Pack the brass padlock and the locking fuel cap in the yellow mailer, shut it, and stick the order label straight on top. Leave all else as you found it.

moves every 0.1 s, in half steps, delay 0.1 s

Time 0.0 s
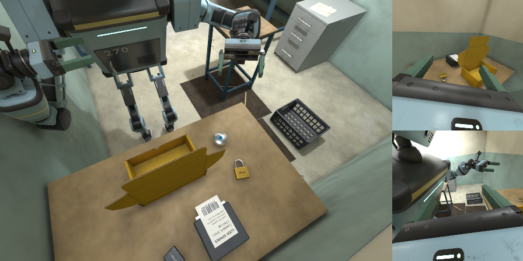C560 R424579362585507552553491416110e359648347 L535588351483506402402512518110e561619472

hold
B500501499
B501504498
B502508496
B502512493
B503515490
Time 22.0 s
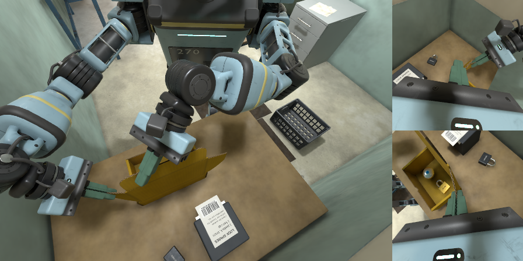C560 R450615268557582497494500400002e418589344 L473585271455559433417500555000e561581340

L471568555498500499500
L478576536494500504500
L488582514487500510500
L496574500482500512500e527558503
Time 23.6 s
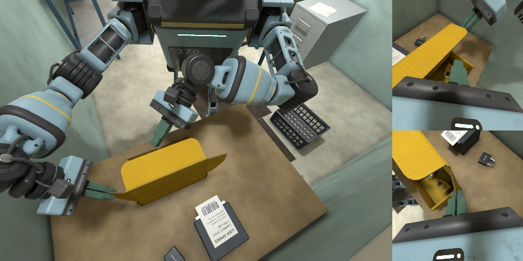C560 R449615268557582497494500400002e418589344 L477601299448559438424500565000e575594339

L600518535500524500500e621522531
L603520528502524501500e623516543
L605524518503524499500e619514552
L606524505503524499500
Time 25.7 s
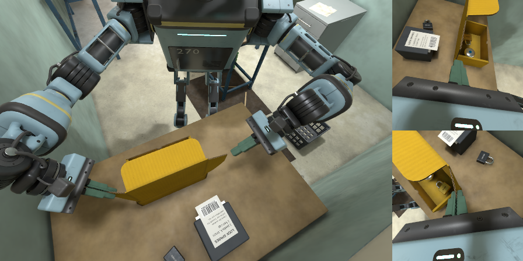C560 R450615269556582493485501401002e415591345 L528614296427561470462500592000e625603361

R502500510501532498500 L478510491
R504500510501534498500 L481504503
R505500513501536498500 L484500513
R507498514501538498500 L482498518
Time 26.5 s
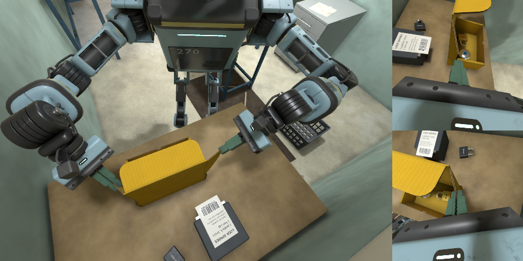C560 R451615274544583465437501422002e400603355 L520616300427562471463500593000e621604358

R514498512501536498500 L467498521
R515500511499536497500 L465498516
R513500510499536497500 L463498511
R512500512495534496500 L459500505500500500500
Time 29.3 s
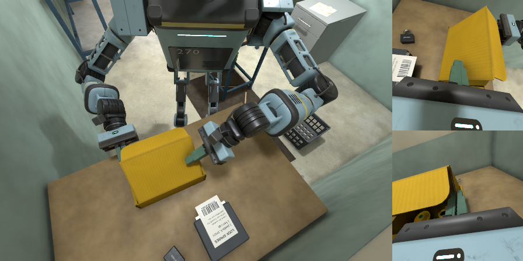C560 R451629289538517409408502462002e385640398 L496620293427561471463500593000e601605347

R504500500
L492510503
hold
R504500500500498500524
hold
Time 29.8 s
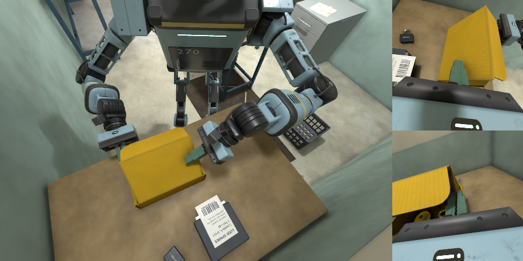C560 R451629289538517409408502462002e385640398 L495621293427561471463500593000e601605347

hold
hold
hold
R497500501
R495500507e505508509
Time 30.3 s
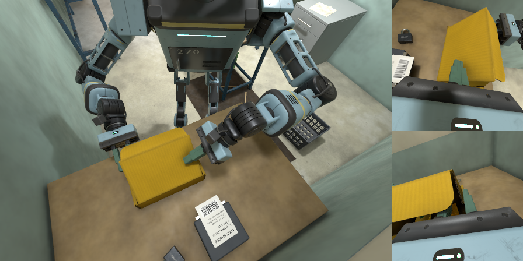C560 R451629289539517409408502461026e385640398 L495621294427561471463500593000e600606347

R488498523e506518528
R477494545500502500500e501520550
R465490568e497520575
R460488581e493514590
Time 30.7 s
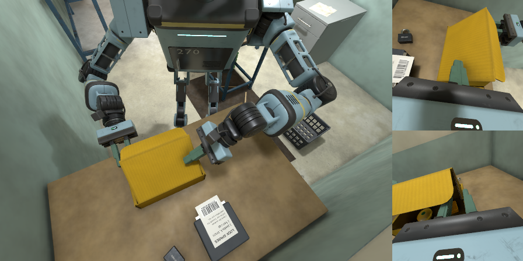C560 R449628294538517409408502462026e386643404 L495621294427561471464500593000e600606347

R470486576504498502500e475488576
R488482560507492505500e459460546
R514478534510484508500e451440497 L497506501
R535476515514478512500
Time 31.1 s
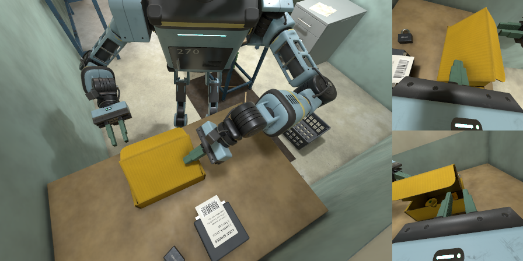C560 R443625310540520411409501459026e381640419 L495621294427561471463500593000e600606347

R544474503517474516500 L494510498
R546474500517474516500 L492512494
R546476500519474517500 L492514494
R548476498519474517500 L493510497
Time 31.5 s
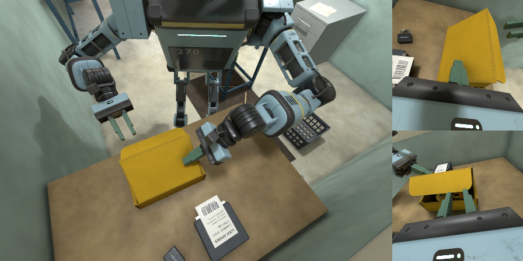C560 R452619312552534422417498444026e373626407 L494622293427561471464500593000e599606346

R547478496518474514500
R547478496518474514500
R543480496515476515500
R538482496514478512500
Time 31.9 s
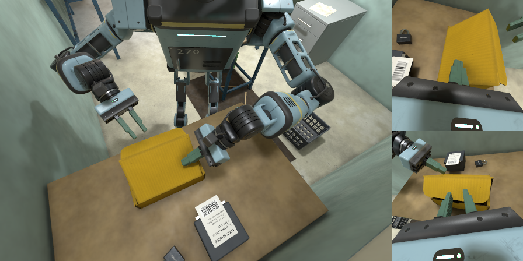C560 R463614311561553441431498427026e378620385 L493623292427561471464500593000e599606346

R529486497511482509500 L497506501500498500500
R520488498508488508500
R512494498505492504500 L499506502
R505498498
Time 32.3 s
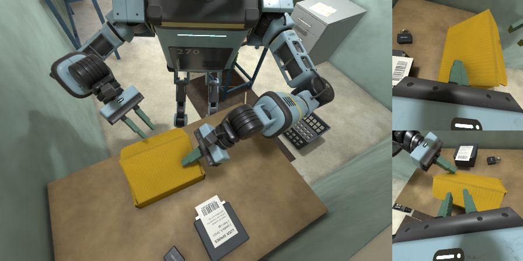C560 R468611311564560452440500420026e382619377 L493623292427561470463500593000e599606346

hold
hold
R498510504500500500500
R497522507499498502500
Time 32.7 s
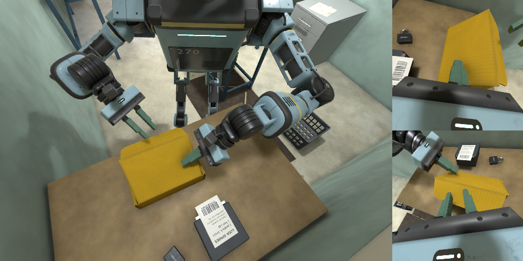C560 R469611311564561454441500419026e383618376 L493623292427561470463500593000e599606346

R499532508499496502500
R500536504 L497504501
R502534496502498501500
R505526489 L497504503
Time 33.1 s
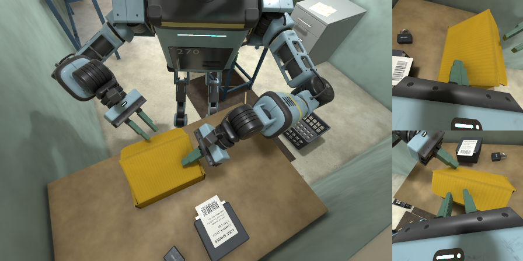C560 R469617312564562455443499418026e382621379 L493623292427561470463500593000e599606346

R506522485 L497506503
R505522487
R504522491 L496508505
R502522494 L495508507
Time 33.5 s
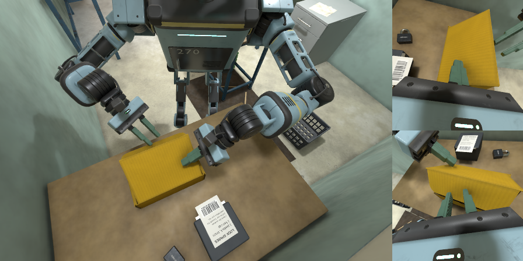C560 R470622310564562456443500418026e383623379 L493623293427561470463500593000e599607346

R501526498 L495510507
R498528504 L494512508502500501500
R495528507 L494514508
R495528507 L494514508
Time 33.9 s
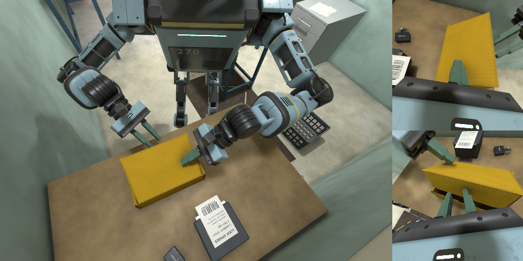C560 R470627310565562455443500418025e383625381 L492625294427561470462500593000e599607346

R495528507 L494516508
R494526508 L494518508
R494520508 L497518507
R495510507 L497518507
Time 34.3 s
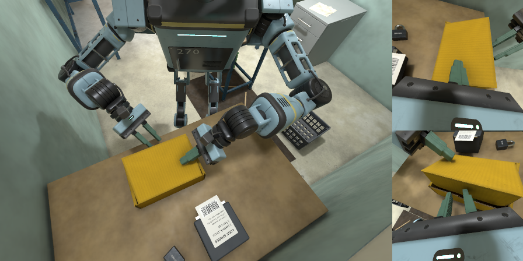C560 R469633312565562456443500418025e382626385 L492627295427561470462500593000e599609347

R492500508 L497522507
R491492511 L497526507
R488486514 L498522504501500498500
R485480515 L498520504
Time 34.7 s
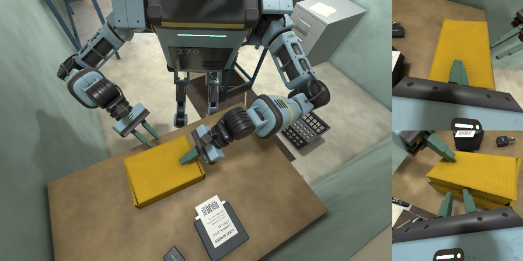C560 R468633314565562456443500418026e380626388 L491631296427561470462500593000e599611348

R484478517 L499520502
R484478517 L501520503
R486480514 L502518501
R489484511 L502514501
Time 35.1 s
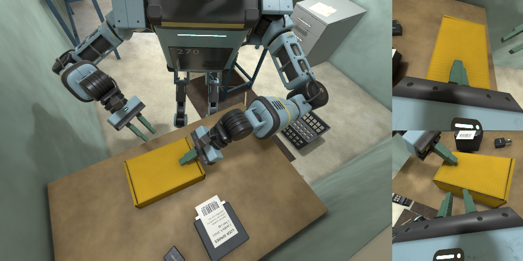C560 R464629318565562455443500418026e376622391 L491633297427561470462500593000e599612348

R493492506 L502512501
R497498503 L503512499
hold
hold
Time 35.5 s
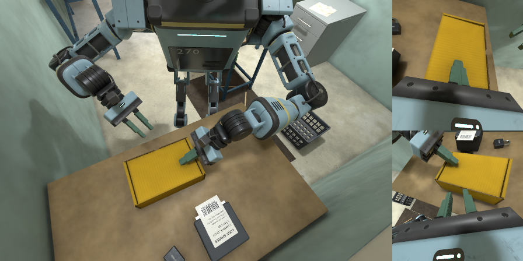C560 R463626320565562456443500418026e375620392 L491634297427561470463500593000e599613348

hold
hold
R504500495503504497500 L500502500
R509500489507508494500 L502492501
R517500479513514490500 L504472502
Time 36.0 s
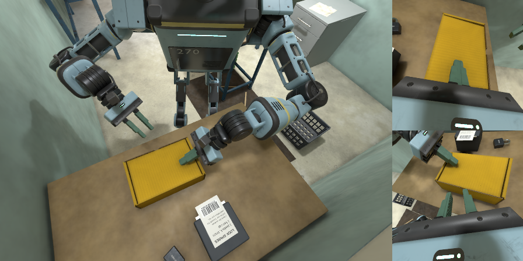C560 R463626319565562455442502419026e375621392 L491634297427561470462500593000e599613348

R524500473518520488500 L511454505500502500500
R528502470521522485500 L522448514500504500500
R528502468524524484500 L532450518500506500500
R528502468524524484500 L532460516500506500500
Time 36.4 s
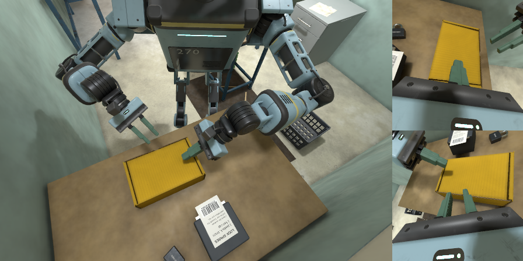C560 R468627313564562455432519430026e381625385 L494625299426562472464500593000e601609348

R529500467521524485500 L527470513e526480506
R529502467521524485500 L516482509500504500500e517486505
R529500467522524483500 L507494505
R528500468524526484500
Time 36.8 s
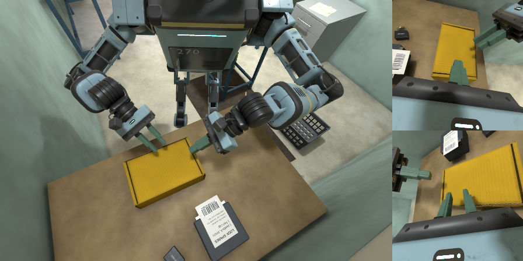C560 R475627306563562453424538448026e389628377 L499619301426562474467500594000e606605349

R528500468523526486500
R528500468521524485500 L500500500
R528502468520524482500
R528502468522524483500
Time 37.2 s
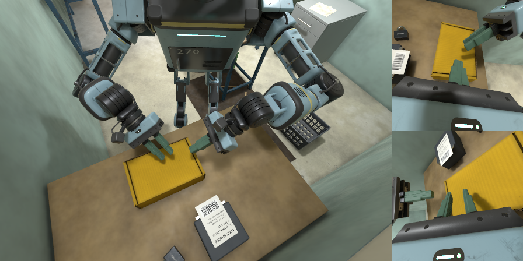C560 R481627299561563452421554471026e398631370 L499619301426562474467500595000e607605349

R529500467522524483500
R529500467522524483500
R528502468522524483500
R528502468520526484500
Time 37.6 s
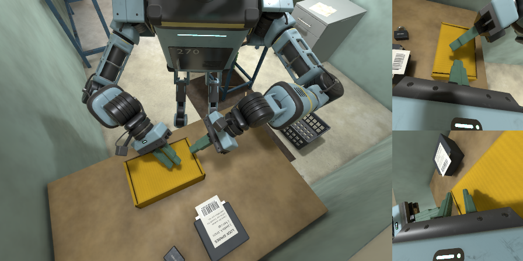C560 R487628292561563452426567495026e407632364 L499619301426562474467500595000e606605349

R528500468520526484500
R530500469520524482500
R530500469522524483500
R528500468522524483500
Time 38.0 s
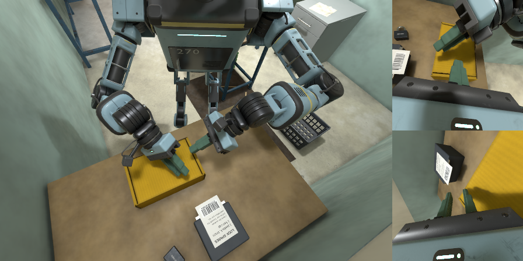C560 R493628285559564451436575520026e416633360 L499619301426562474467500595000e606605349

R529500467520526482500
R528502468520526482500
R528500470520524484500
R525500471517522485500
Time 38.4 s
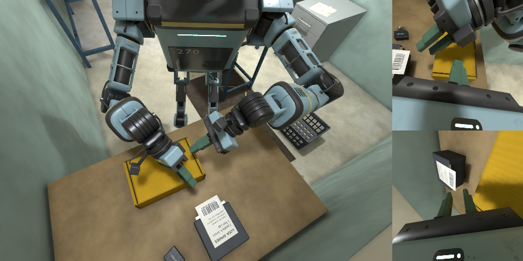C560 R500628277558564450452577543026e426633356 L499619301426562474467500595000e606605349

R524500473517520485500
R519502480514516488500
R512500486509512493500
R506500492504508495500
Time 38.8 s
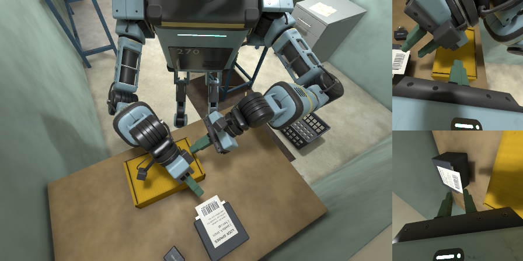C560 R504628272557565449466575557026e433631353 L499619301426562474467500595000e606605349

R502500496
hold
R500500500500500500500
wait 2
R507508494
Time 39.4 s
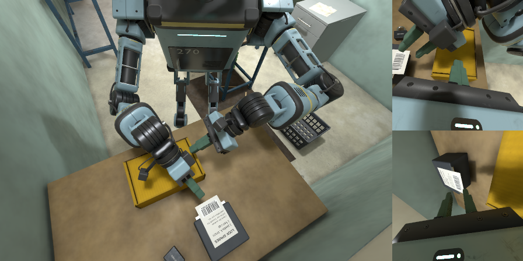C560 R505628271557564448469575559026e435631353 L499619301426562474467500595000e607605349

R513520490
R522532483502498501500
R526540478
R526536478
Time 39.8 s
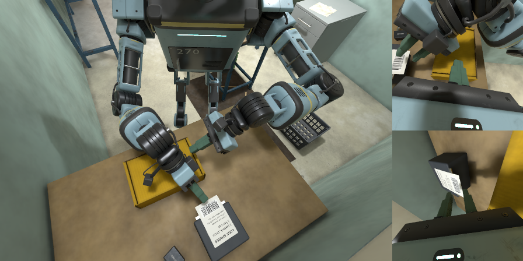C560 R508633269557565449468574559026e437631353 L499619301426562474467500594000e607605349

R520526482
R514516488
R507508494
R503504497
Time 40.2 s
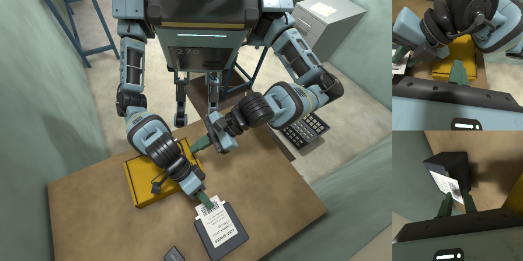C560 R512639265557565449468574559026e442631352 L499619301426562474467500595000e607605349

hold
hold
hold
R500500500500500500474
hold
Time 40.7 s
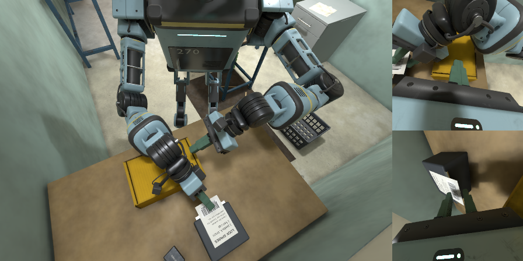C560 R512639265557565449468574559026e442631352 L499619301426562474467500595000e607605349

hold
hold
hold
hold
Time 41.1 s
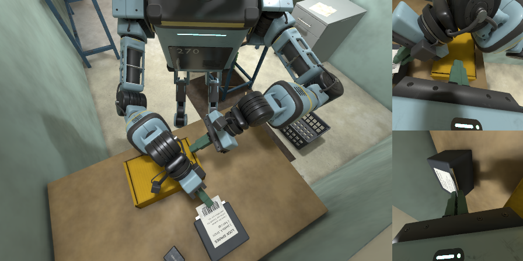C560 R512636265558562448469576557003e441631352 L499619302426562474467500595000e606605349

hold
hold
R498524499
R498520499
R498508499
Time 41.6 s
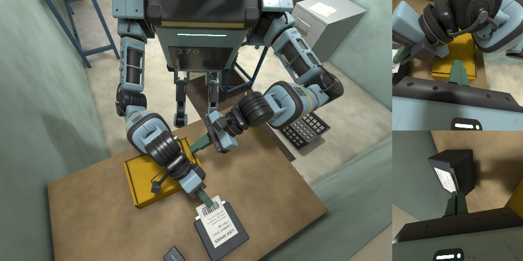C560 R512636265558562447469577556002e441631352 L499619302426562474467500595000e607605349

R499492497507502503500
R502470496
R502442494
R497424497
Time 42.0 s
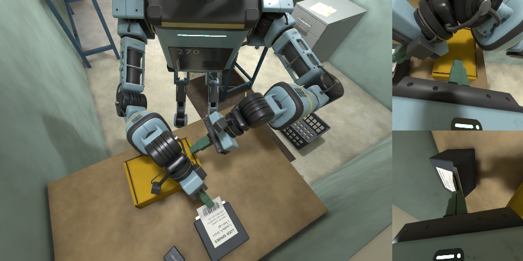C560 R513633264557564448469575558000e442628351 L499619301426562474467500594000e607605349

R491424505502502501500
R474438522
R447464543501502503500
R427486561502504501500
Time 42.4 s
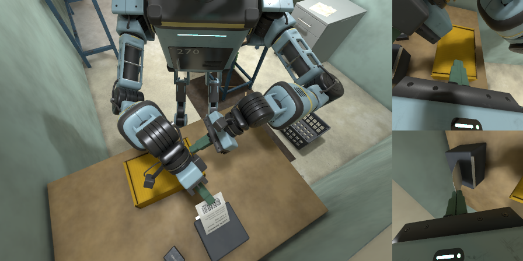C560 R510617265556564448469575559000e441621347 L499619301426562474467500595000e606605349

R421496569
R418502572500502500500
R417504574500502500500
R417504574500502500500
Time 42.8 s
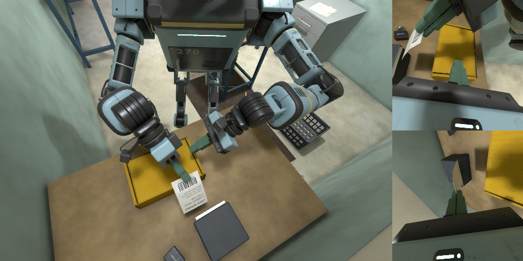C560 R494615280555565447470574560000e426628353 L499619301426562474467500595000e607605349

R421504571502502501500
R435502557502502501500
R455502540
R476504522
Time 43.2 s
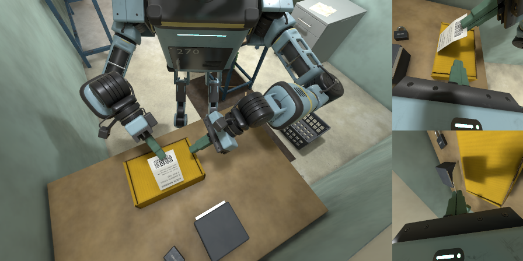C560 R478615295553565446471574561000e412634363 L499619301426562474467500595000e607605349

R490502509
hold
hold
R500510500
